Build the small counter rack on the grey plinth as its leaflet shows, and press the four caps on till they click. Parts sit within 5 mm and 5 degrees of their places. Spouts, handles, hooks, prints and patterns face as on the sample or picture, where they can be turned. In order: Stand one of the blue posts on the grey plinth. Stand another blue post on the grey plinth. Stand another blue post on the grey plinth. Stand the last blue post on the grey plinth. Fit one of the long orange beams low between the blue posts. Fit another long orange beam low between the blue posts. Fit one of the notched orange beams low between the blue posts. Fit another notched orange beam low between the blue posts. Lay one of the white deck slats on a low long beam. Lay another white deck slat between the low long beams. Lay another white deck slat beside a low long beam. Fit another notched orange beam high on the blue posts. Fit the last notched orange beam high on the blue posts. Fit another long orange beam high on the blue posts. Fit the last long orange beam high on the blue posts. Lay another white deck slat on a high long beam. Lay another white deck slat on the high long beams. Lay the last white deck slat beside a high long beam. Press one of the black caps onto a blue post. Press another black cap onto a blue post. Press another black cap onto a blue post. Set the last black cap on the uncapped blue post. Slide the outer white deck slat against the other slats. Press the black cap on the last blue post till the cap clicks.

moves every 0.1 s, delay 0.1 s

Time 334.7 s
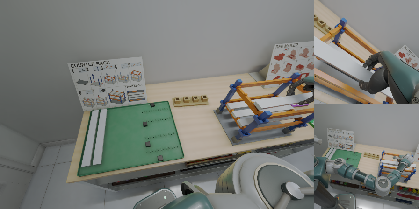C551 R652598338501600499483501599035t515521624i524571626m506571625r490543556l478542551e624547241 E474551

R497507499
R499506501
R501504501
R501503501
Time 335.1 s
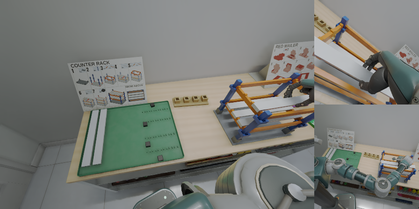C551 R652601338501600500483501599035t515521624i524571626m506571625r490543556l478542551e624548241 E474551

R500503500500500501500
R499503500500500502500
R498502500
R498501500
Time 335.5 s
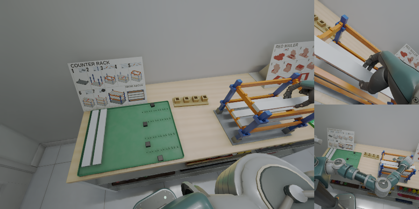C551 R652603338499600500483500599035t515521624i524571626m506571625r490543556l478542551e624549242 E474551

hold
hold
hold
Rt501508499i499496499m500497499
Rt499500500i500499500m500499500
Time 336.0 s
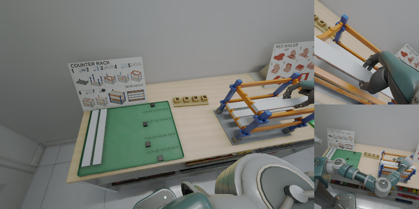C551 R652603338499600499483500599035t515521624i524571626m506571625r490543556l478542551e624549242 E474551

Rt500499500i500501500m500501500
Rt500499500i500502500m500502500
Rt500499500i500503500m500503500
Rt500498500i500503500m500503500
Rt500497500i500503500
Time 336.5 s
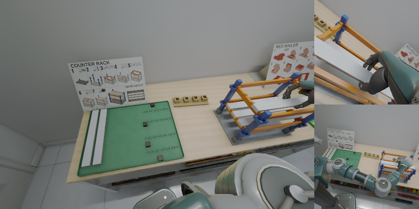C551 R652603338499600499483500599040t515519625i524573626m506574625r490543556l478542551e624549242 E474551

Rt500499500i500503500r500499502l500500503
Ri500501500r500498506l500499504
Rr500499504l501497504
R498498500m500501500r500499506l501498504
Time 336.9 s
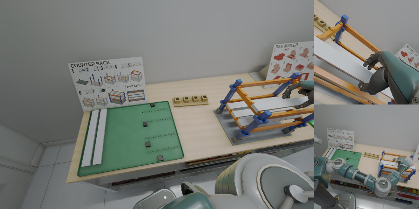C551 R652603338499600499483500599044t515517625i524577626m506576625r490541560l478541554e624549242 E474551

R498495501r500499505l501499504
R498490501
R498486501r500500502
R494482500t500497500i499503500m500503500r500500501l500500501
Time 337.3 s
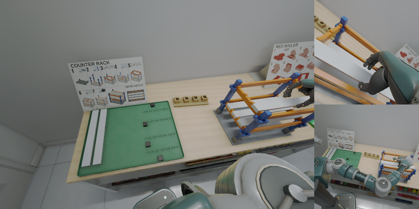C551 R652600338499600500483500599044t515517625i524576626m506576625r490540565l479539559e624549242 E474551

R488477499500498500500
R475480499500494500500
R460489499500489500500
R448497499500486500500
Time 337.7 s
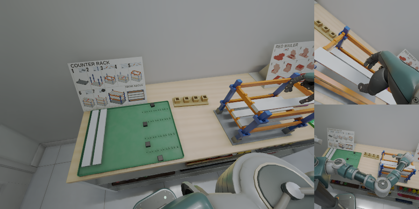C551 R643592338499600499475500597050t514515625i523579626m506579625r490540566l479539560e624546239 E474551

R442500499500484500500
R441501498500484501500
R440502498499484501500
R444503499499485500500
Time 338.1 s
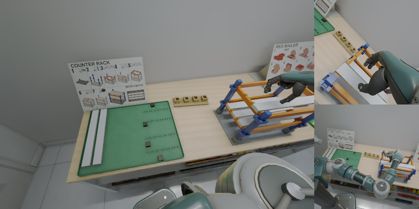C551 R623593337499600499457500590050t514515625i523579626m506579625r490540566l479539560e623546237 E474551

R450504500500486500500
R452508499500486500500
R449512499500486501500
R445516499500485500500
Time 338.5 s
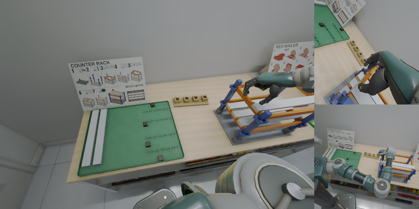C551 R600596336499600498437501578050t515515625i523579626m506579625r490540566l479539560e624547240 E474551

R443518499500485500500
R442519498500484500500
R443519498500484500500
R443519498500484500500
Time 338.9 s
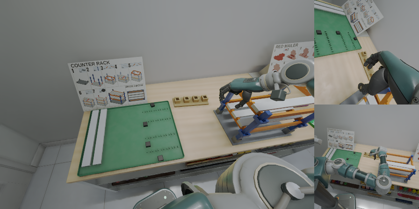C551 R578604336500600498422501562050t515515625i523579626m506579625r490540566l479539560e625547248 E474551

R443520499500485500500e501507534
R443520499500485500500
R443519498501485500500
R443519497501485500500
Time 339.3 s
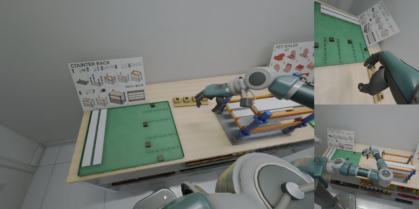C551 R558611335501600498411501546050t515515625i523579626m506579625r490540566l479539560e625549259 E474551

R443519497500485500500
R444519498500487501500
R444519498500489501500
R443519497501491500500
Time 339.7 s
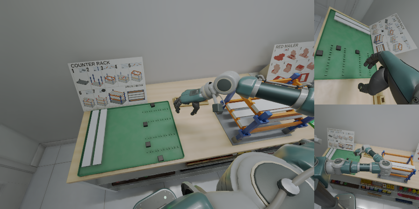C551 R533620334501600498404501526050t515515625i523579626m506579625r490540566l479539560e619552284 E474551

R443519496501493500500
R443519496500494500500
R444518496500494501500
R444518496500493501500
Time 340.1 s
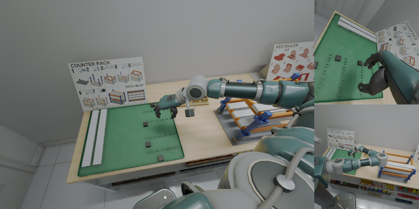C551 R510628333501600499401502517050t515515625i523579626m506579625r490540566l479539560e606558304 E474551

R444518496500493500500e458515543
R444519496500493500500
R444518497501494500500
R445518496501494501500
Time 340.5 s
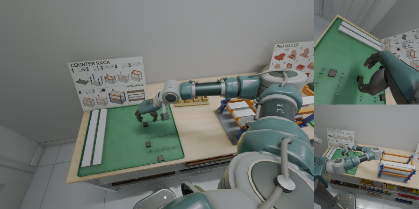C551 R488636332502600499400502507050t515515625i523579626m506579625r490540566l479539560e588564321 E474551

R444518496501494501500
R444518496500493500500e447515523
R444519497500493500500e445514519
R444518498501494500500e445514514
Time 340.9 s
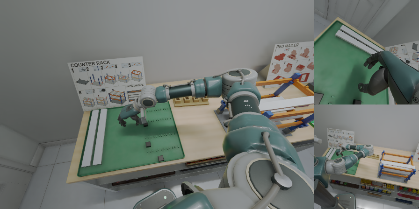C551 R465644331502600499400502497050t515515625i523579626m506579625r490540566l479539560e566571330 E474551

R445519496501494501500e445517509
R445518496501494501500e445516505
R445519497500494500500
R447518497500494500500
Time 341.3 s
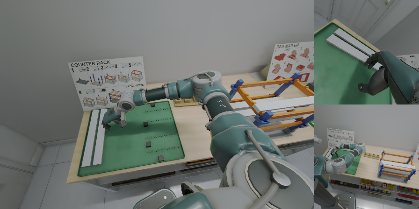C551 R443652331502600499401502489050t515515625i523579626m506579625r490540566l479539560e543577332 E474551

R452517497501494500500
R463514497501496501500
R478512498501498501500
R491509499
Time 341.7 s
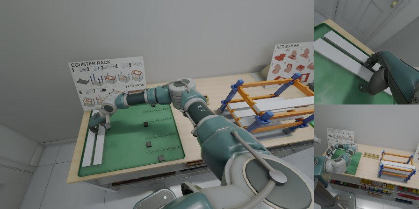C551 R429657330502600499402502483050t515515625i523579626m506579625r490540566l479539560e529582329 E474551

R498505499
hold
hold
R500499498500499500500
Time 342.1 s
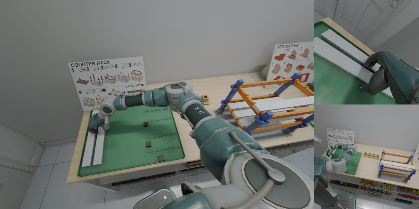C551 R427659330501600500402501482050t515515625i523579626m506579625r490540566l479539560e526584328 E474551

hold
hold
R500500499
R498501499
R495503498
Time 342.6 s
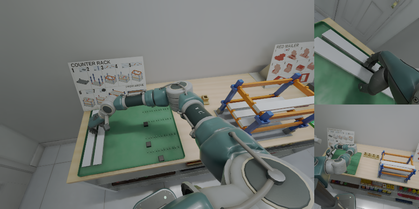C551 R427659330501600500402501481050t515515625i523579626m506579625r490540566l479539560e526584328 E474551

R494506497
R496510498
R500510499
R504506499
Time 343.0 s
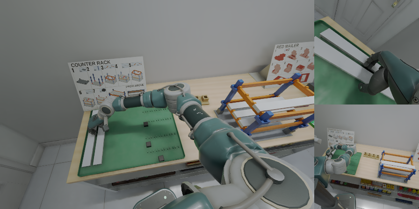C551 R426662330502600499402501481050t515515625i523579626m506579625r490540566l479539560e524586327 E474551

R506502500501501500500
R506501500
R504502500
R504503499e501499501
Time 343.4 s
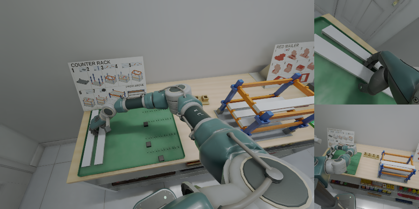C551 R428664330501600500402501482050t515515625i523579626m506579625r490540566l479539560e526587327 E474551

R501502499
R498500498
R496499498
hold
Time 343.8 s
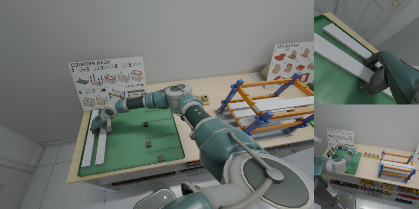C551 R428664330501600500402501482050t515515625i523579626m506579625r490540566l479539560e526586327 E474551

hold
hold
Rt500506500i500495500m500495500
hold
Rt500506500i500494500m500495500
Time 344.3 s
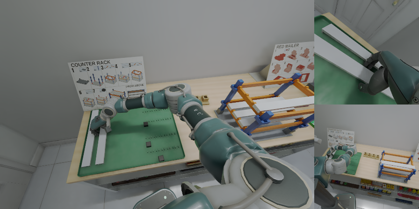C551 R428664330501600500402501482044t515517625i523577626m506577625r490540566l479539560e525586327 E474551

Rt500505500i500494500m500495500
Rt500504500i500494500m500495500
Rt501500500i500498500m501500500
Rt501506499i500497499m500499500l500500499
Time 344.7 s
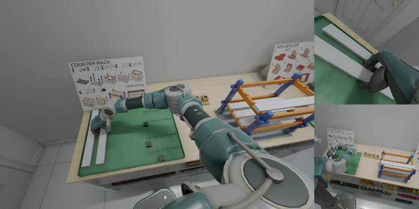C551 R428664330501600500402501482037t515520625i523572626m506572625r490540566l479539560e525586327 E474551

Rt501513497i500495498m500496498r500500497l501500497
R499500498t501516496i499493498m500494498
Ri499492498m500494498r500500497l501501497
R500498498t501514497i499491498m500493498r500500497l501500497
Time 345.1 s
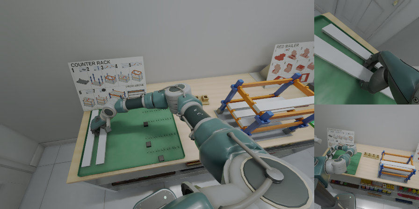C551 R428665330502600500402502482035t515522624i524572625m506572625r490540563l479539557e525586327 E474551

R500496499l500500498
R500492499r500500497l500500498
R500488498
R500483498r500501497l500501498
